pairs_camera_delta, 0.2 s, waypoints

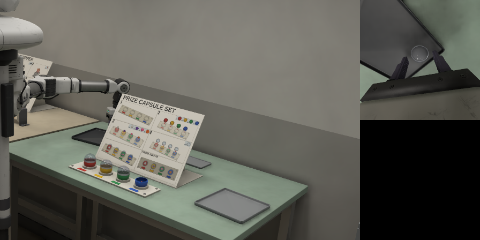R -296 59 2416, -11 96 26, 85 -5 52, 63. Base. Camera 1610, 10 -96 -26

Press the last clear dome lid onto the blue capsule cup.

position x=-1 y=+14 z=+4 | base forward=+0 left=+0 turn_left=+0.0
